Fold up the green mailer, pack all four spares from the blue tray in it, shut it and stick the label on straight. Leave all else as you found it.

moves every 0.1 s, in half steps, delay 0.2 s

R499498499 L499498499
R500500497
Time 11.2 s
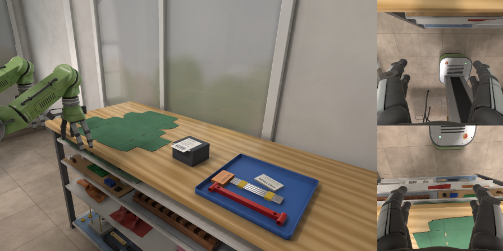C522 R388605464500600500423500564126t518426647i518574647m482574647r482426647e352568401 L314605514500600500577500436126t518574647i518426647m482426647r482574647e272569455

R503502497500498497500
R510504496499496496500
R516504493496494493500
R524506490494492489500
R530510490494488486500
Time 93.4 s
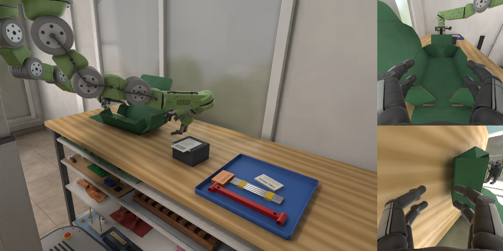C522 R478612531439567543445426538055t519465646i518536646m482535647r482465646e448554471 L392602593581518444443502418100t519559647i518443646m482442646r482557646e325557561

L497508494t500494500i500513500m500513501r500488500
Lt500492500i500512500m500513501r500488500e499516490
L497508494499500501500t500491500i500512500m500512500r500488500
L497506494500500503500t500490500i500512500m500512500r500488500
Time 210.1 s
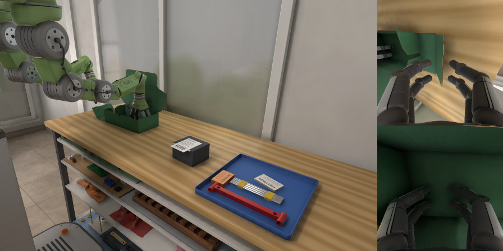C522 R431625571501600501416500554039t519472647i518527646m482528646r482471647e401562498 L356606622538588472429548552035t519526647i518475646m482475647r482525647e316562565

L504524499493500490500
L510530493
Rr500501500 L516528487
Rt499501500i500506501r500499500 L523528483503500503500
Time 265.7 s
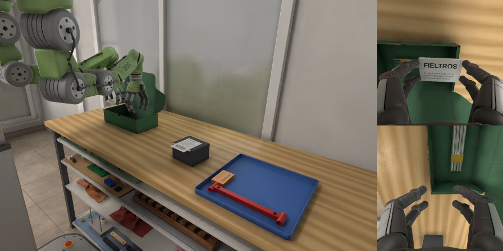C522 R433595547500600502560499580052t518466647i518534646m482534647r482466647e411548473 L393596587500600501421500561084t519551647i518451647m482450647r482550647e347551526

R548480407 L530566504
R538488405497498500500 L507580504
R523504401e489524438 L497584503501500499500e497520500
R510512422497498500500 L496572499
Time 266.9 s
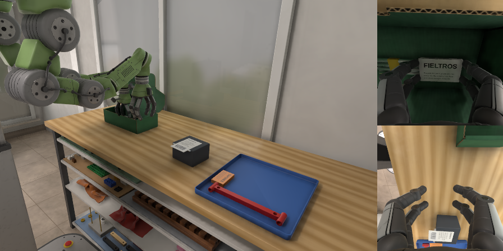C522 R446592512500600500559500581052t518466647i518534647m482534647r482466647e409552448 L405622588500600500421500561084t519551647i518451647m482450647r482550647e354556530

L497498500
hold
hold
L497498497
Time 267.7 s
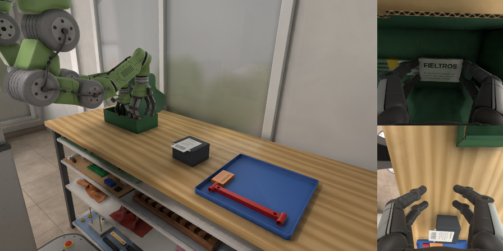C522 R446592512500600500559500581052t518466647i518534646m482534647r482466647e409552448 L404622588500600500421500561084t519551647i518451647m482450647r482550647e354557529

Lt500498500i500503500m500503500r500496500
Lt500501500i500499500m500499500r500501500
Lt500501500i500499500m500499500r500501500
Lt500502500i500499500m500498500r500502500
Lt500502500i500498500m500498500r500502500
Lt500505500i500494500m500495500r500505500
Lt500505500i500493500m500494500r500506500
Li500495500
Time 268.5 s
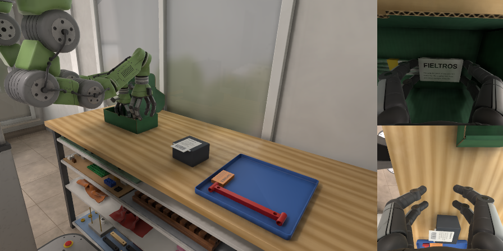C522 R446592512500600500559500581052t518466647i518534647m482534647r482466647e409552448 L404622588500600500421500561091t519554647i518448647m482447647r482553647e354558529

Lr500502500
hold
hold
hold
hold
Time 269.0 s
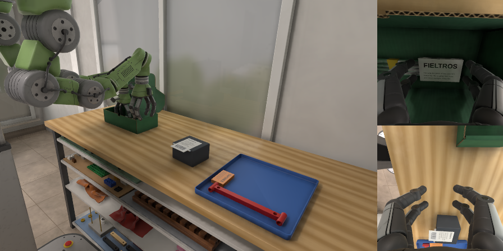C522 R446592512500600500559500581052t518466647i518534646m482534647r482466647e409552448 L404622588500600500421500561101t519558647i518442647m482442647r482558647e354558529

L499492499
L499454499
L499412499
L496392496500494500500
L492396489499488501500
L486428483499478501500
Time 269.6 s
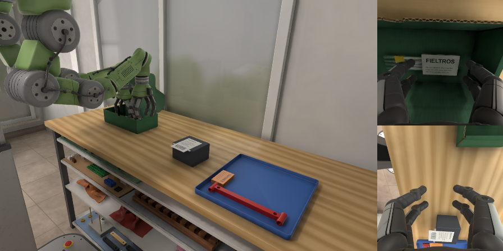C522 R446592512500600500559500581052t518466647i518534647m482534647r482466647e409552448 L404611588500600500420500560101t519558647i518442647m482442647r482558647e354553529

L483462477499468501500
L479484473499462501500e484500482
L479490473499462499500e483504480
L480494475499462499500e484504482
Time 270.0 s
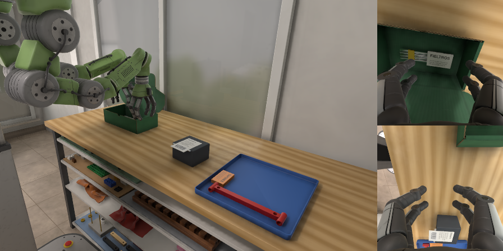C522 R446592512500600500559500581052t518466647i518534646m482534647r482466647e409552448 L402598585500600500411500545101t519558647i518442647m482442647r482558647e352549526

L480494475499462501500
L479494473499462501500
L479494473500462500500
L480494475500462500500
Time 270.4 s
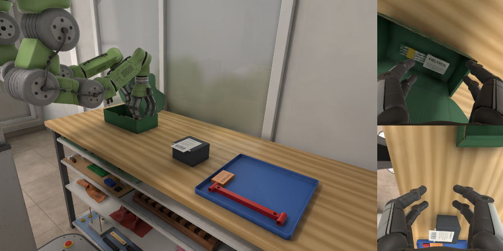C522 R446592512500600500559500581052t518466647i518534647m482534647r482466647e409552448 L398597580500600500402500521101t519558647i518442647m482442647r482558647e349550523

L480494475499462501500
L480494475499462501500
L479494473500462500500
L479494473500462500500
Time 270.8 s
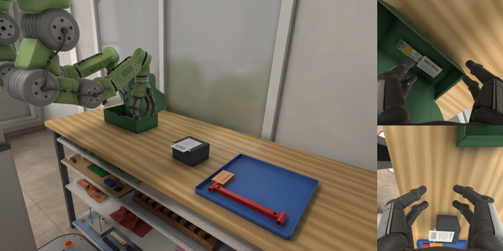C522 R446592512500600500559500581052t518466647i518534646m482534647r482466647e409552448 L393595575500600500401500490101t519558647i518442647m482442647r482558647e343549517

L480494475500464500500
L480494475499464501500
Re501498501 L480494475497462500500e486508483
Re501496501 L480494475499462499500e486518483
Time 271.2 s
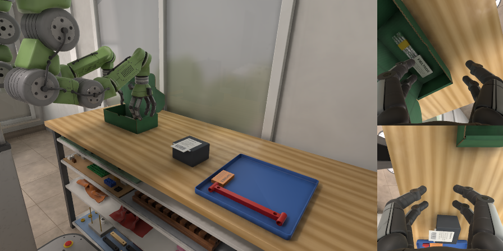C522 R446592512500600500559500581052t518466647i518534647m482534647r482466647e409552448 L390594570500600501406500466101t519558647i518442647m482442647r482558647e340548513

Re500496500 L480494475500462500500e484518482
L479492473500462500500
L479494473499462501500
L479494473499462501500
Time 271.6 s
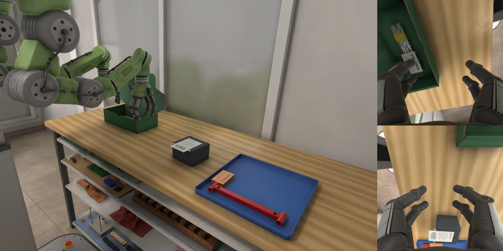C522 R446592512500600500559500581052t518466647i518534646m482534647r482466647e409551448 L386593565501600500419501441101t519558647i518442647m482442647r482558647e336550508

Re501510504 L482494476500466500500
L487496484500478500500
hold
hold
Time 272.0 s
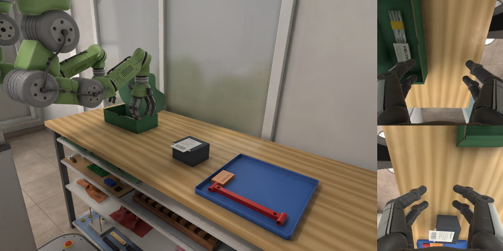C522 R446592512500600500559500581052t518466647i518534647m482534647r482466647e409553448 L381592559501600500439501420101t519558647i518442647m482442647r482558647e332549503

hold
hold
hold
B500499500
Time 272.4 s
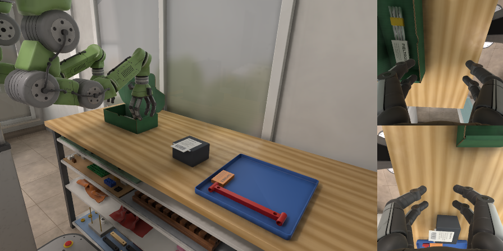C522 R446592512500600500559500581052t518466647i518534647m482534647r482466647e409553448 L381592559500600500441500419101t519558647i518442647m482442647r482558647e332549503

B500494500
B500488499
B500481499
B501475499
B501468499
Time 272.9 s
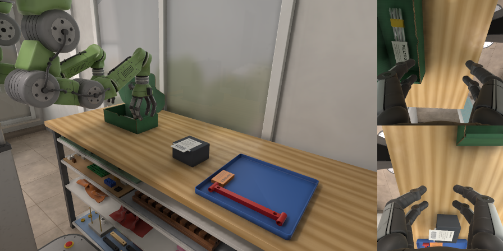C522 R448592511500600500559500581052t518466647i518534646m482534647r482466647e413553446 L383592558501600500441500420101t519558647i518442647m482442647r482558647e335549500

B500462498
B500457498
B501453498
B501449498
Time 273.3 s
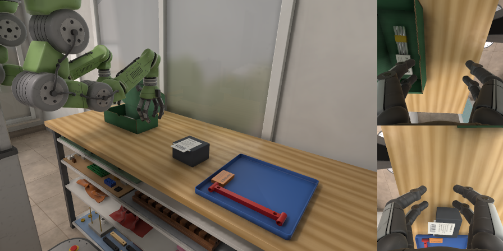C522 R460592502500600500559500580052t518466647i518534647m482534647r482466647e425553436 L396592549500600500440500420101t519558647i518442647m482442647r482558647e348549491

B500445497
B500440497
B501436497
B501434497
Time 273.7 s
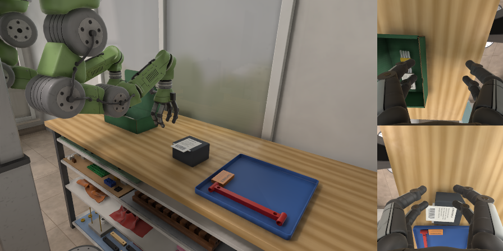C522 R476592490500600500560500580052t518466647i518534646m482534647r482466647e439553426 L411592538500600500440500420101t519558647i518442647m482442647r482558647e362549482

B501433497
B501431497
B501431497
B500431497
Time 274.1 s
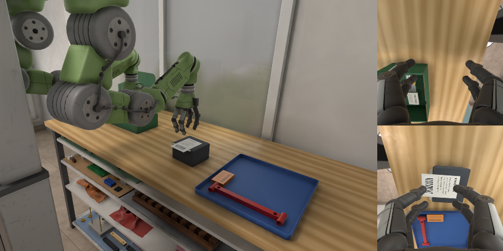C522 R502592470500600500561500579052t518466647i518534647m482534647r482466647e467553405 L438592519500600500439500421101t519558647i518442647m482442647r482558647e391549461

B500432497
B501433497
B501434496
B501436497
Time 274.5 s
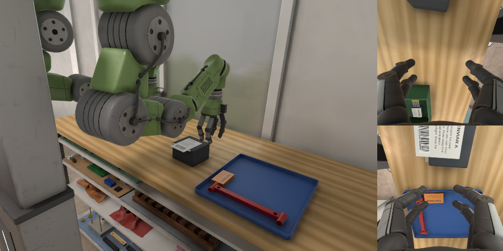C522 R523592454500600500561500579052t518466647i518534647m482534647r482466647e484553391 L460592503500600500438500421101t519558647i518442647m482442647r482558647e409549448

B501440497
B501443497
B500447497
B500452498
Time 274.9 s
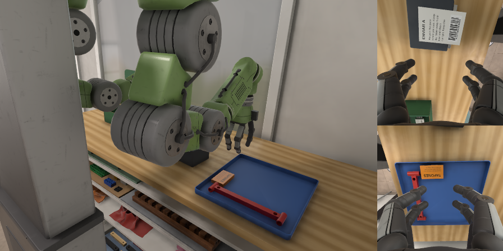C522 R548592435500600500562500578052t518466647i518534647m482534647r482466647e511553371 L485592484500600500437500422101t519558647i518442647m482442647r482558647e436549428

B501457498
B501462498
B500468499
B500474499
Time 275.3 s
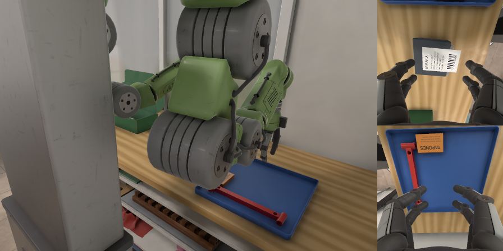C522 R564592421500600500563500578052t518466647i518534646m482534647r482466647e526552359 L501592471500600500437500422101t519558647i518442647m482442647r482558647e451549417

B500480499
B500487499
B500493500
hold
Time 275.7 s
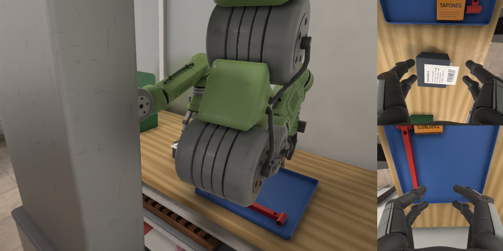C522 R572592415500600500563500578052t518466647i518534647m482534647r482466647e532552354 L509592465500600500437500423101t519558647i518442647m482442647r482558647e457549412

hold
hold
hold
hold
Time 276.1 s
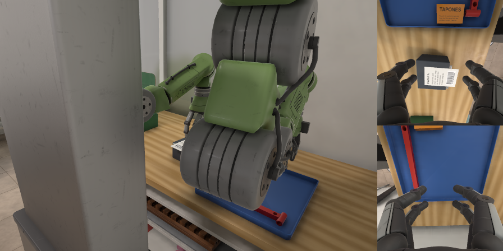C522 R573592415500600500563500578052t518466647i518534646m482534647r482466647e533553353 L510592465500600500437500423101t519558647i518442647m482442647r482558647e458549411

R503498494 L504498490t500498500r500499500
R513496482t500494500i500506500m500506500r500494500 L523502460t500492500i500506500m500506500r500494500e501510490
R526492466t500488500i500512500m500512500r500488500 L544504428t500487500i500511500m500511500r500488500
R533492459t500484500i500516500m500516500r500484500e506506489 L555506408i500512500m500512500r500488500
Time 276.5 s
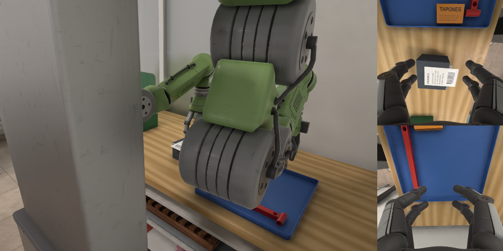C522 R573592414500600500563500578053t518466647i518534646m482534647r482466647e533553352 L511592463500600500437500423099t519557647i518442647m482442647r482558647e458550410

R534490458t500483500i500518500m500518500r500482500e507506490 L558502405i500512500m500512500r500488500
R534492458t500486500i500515500m500515500r500485500 L558504405t500497500i500512500m500512500r500488500
R533492459 L558504408t500497500i500512500m500512500r500488500
R534492460 L557506410t500494500i500512500m500512500r500488500
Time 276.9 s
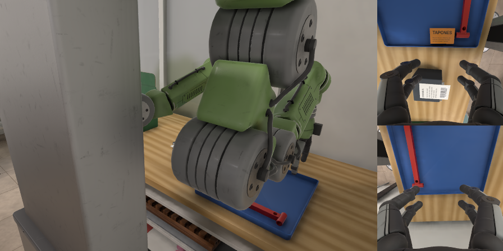C522 R579590407500600500563500578085t518449647i518550647m482550647r482450647e534553350 L521593447500600501437500423075t519546647i518454647m482454647r482545647e459551406

R534492460 L557506407499498499500t500492500i500511500m500512500r500489500
R533492459500498500500 L557506407t500489500i500505500m500505500r500495500
R533490459 L557504407t500488500i500505500m500505500r500496500
R533490459 L557504407t500498500i500505499m500505499r500495499
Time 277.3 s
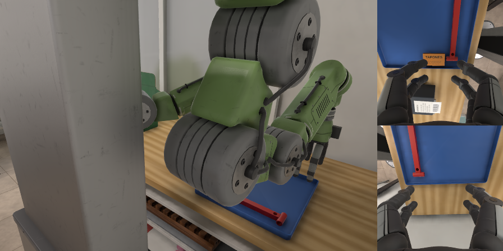C522 R587589398500600500563500578102t518441647i518559647m482559647r482441647e535553348 L533595428500600501437500422055t519539647i518468647m482468647r482531647e463550403

R533492459499500499500 L555510411t500496499i500511498m500511498r500489498
R533492459 L545534427t500497500i500501500m500501500r500499500
R530492462 L533552445t500495500i500503500m500503500r500498500
R518494476 L516540470t500498501i500495501m500495501r500505501
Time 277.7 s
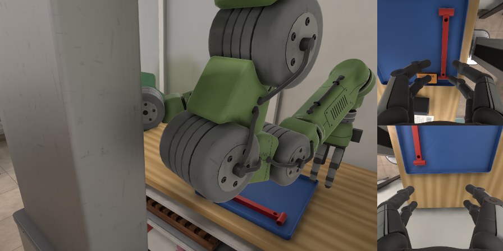C522 R595587389500600500562500578102t518441647i518559647m482559647r482441647e537551346 L547597406500600501437501422037t519530646i518477646m482477646r482522646e472549399

L503514492e513548499
hold
Le510542501
L499500501
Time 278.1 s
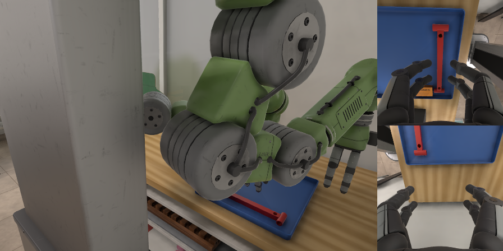C522 R599587384500600500562500578102t518441647i518559647m482559647r482441647e538551345 L550604400500600501437500422037t519527647i518474647m482475647r482526646e474551398

hold
R497496500
R496496501
hold
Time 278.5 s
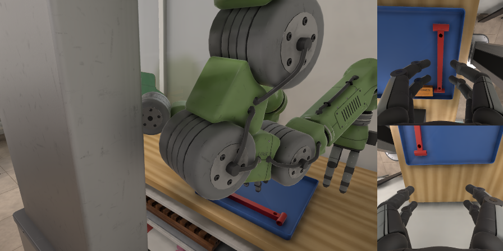C522 R598587384500600500562500578102t518441647i518559647m482559647r482441647e538551345 L550604401500600500437500422038t519527647i518473647m482473647r482527646e474551398

Re500498500 Le508540500
hold
hold
L483530514
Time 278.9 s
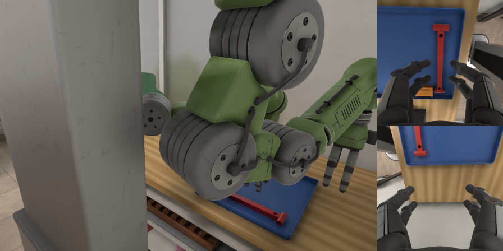C522 R598586385500600500562500578102t518441647i518559647m482559647r482441647e538551345 L550604401500600500437500422038t519527647i518473647m482473647r482527646e474554398

L469564525
L470584524
L483582514
L492566506500500500500
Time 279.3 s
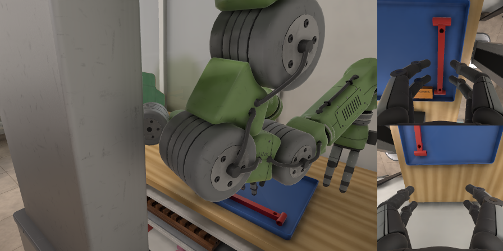C522 R598586385500600500562500578102t518441647i518559647m482559647r482441647e538550345 L547612404500600500437500422038t519527647i518473647m482473647r482527646e470562399

L496542501
L499520499
hold
hold
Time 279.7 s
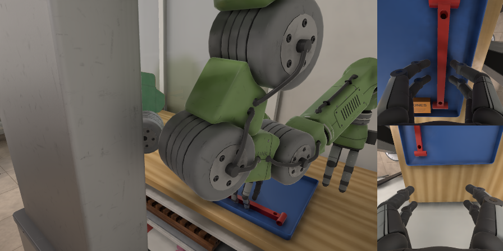C522 R598586385500600500562500578102t518441647i518559647m482559647r482441647e538550345 L545624406500600500437500422038t519527647i518473647m482473647r482527646e469566399

L497500500t500500499
hold
hold
Lt500496500i500505500m500505500r500495500
hold
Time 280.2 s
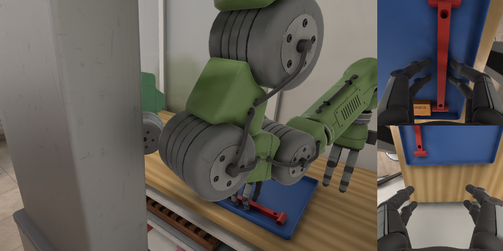C522 R598586385500600500562500578102t518441647i518559647m482559647r482441647e538550345 L545625406500600500437500422038t519527646i518473647m482473647r482527646e469566399

Lt500496500i500505500m500505500r500495500
Lt500496500i500505500m500505500r500495500
Lt500496500i500505500m500505500r500495500
Lt500496500i500505500m500505500r500495500
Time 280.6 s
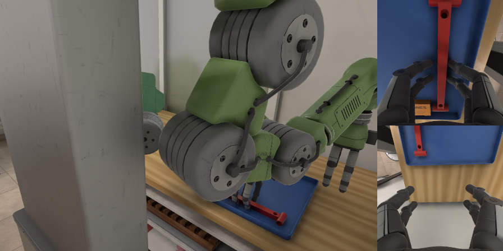C522 R598586385500600500562500578102t518441647i518559647m482559647r482441647e538550345 L545625406500600500437500422029t519523646i518478647m482478647r482522646e469566399

Lt500496500i500505500m500505500r500495500
Lt500496500i500505500m500505500r500495500
Lt500496500i500505500m500505500r500495500
Lt500496500i500505500m500501500r500499500
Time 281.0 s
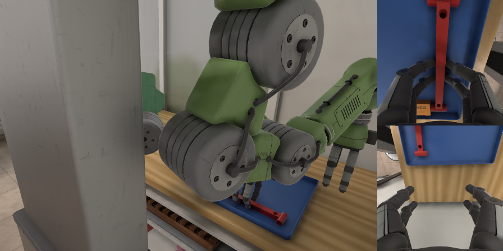C522 R598586385500600500562500578102t518441647i518559647m482559647r482441647e538550345 L545625406500600500437500422018t519517646i518483647m482483647r482516647e469566399

Lt500498499i500505498m500505498r500495498
Lt500495498i500510496m500510496r500490496
Lt500492496i500514494m500514494r500486494
Li500512495
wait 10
L497492500
L497482500
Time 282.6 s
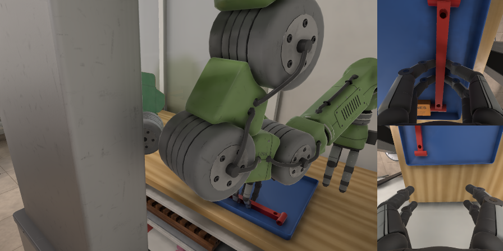C522 R598586385500600500562500578102t518441647i518559647m482559647r482441647e538550345 L545625406500600500437500422013t519515646i518486646m482485646r482515646e469566399

R494500503 L497456500
R486500508 L497420500
R479500513 L486404511e500464503
R477500514 L467412532e486472508
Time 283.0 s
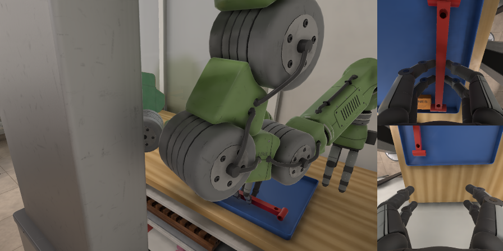C522 R597587386500600500562500578102t518441647i518559647m482559647r482441647e537551345 L545616406500600500437500422014t519515646i518486646m482485646r482515646e469562399

R477500514e494508503 L446436556
R477502514 L432462571
R479502516 L425480580
R480502514 L423484582
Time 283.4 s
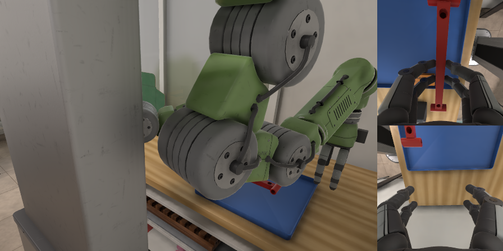C522 R593587389500600500562500578103t518441647i518559647m482559647r482441647e536552345 L536602416501600500437500422014t519515646i518486646m482485646r482515646e463558400

R480500514 L422486580
R479500513 L422486580
R479502513 L423486579e476500501
R479502513 L425486580e483502503
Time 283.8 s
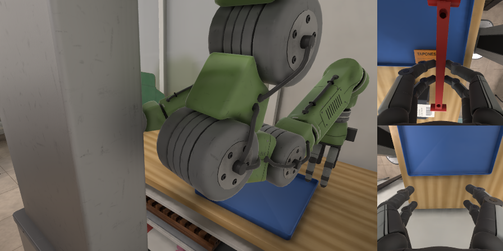C522 R589587392500600500562500578103t518441647i518559647m482559647r482441647e534552345 L521599433501600499437500422013t519515646i518486646m482485646r482515646e454557401

R480502514 L423486582e487500504
R480500514 L423484582e493498507
R466504523 L431488572e496498510
R442508541e486508503 L443492556e500500508
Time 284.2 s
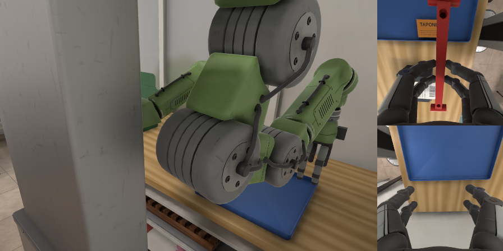C522 R585588395500600500562500578103t518441647i518559647m482559647r482441647e533552345 L505596450501600499437500422013t519515646i518486646m482485646r482515646e451557402

R424510556 L453494547e501502513
R418510562 L456494544
R418510562 L457494542
R418510562 L459496541
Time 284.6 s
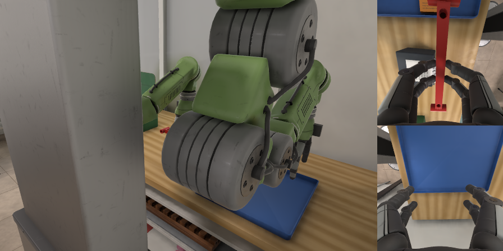C522 R573590404500600500562500578103t518441647i518559647m482559647r482441647e530553346 L496595460500600499437500422013t519515646i518486646m482485646r482515646e450557404

R416510561 L460496542
R418510559 L460494542
R419510561 L459494541
R419510561 L459494541
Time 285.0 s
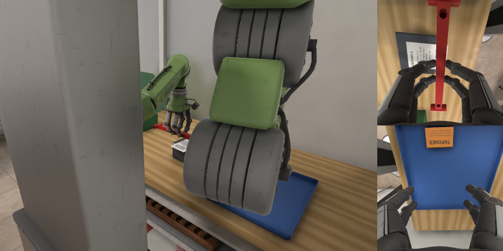C522 R556592418501600499562500578103t518441647i518559647m482559647r482441647e528553350 L488594470500600499437500422013t519515646i518486646m482485646r482515646e451557407

R419510561 L459494541
R418512559 L460494540
R428526552 L460494540
R445550541 L460494542
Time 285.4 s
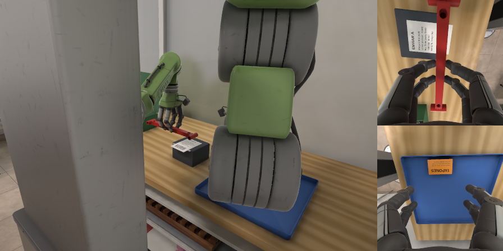C522 R537595433501600499562500578103t518441647i518559647m482559647r482441647e525551360 L478593480500600499437500422013t519515646i518486646m482485646r482515646e451556413

R467550524 L469494531e499492521
R486528508 L486496514e499492510
hold
hold
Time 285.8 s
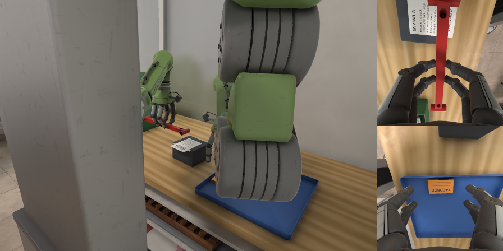C522 R529603440500600499562500578103t518441647i518559647m482559647r482441647e524554364 L472592487500600499437499422013t519515646i518486646m482485646r482515646e451555417

hold
L500498497
hold
R503498497 L501500499
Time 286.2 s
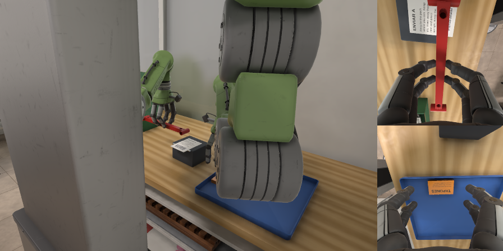C522 R529604439500600500562500578103t518441647i518559647m482559647r482441647e523555364 L472592487500600500437500422013t519515646i518486646m482485646r482515646e451555417

R503498497
hold
hold
R511532492
R520566486
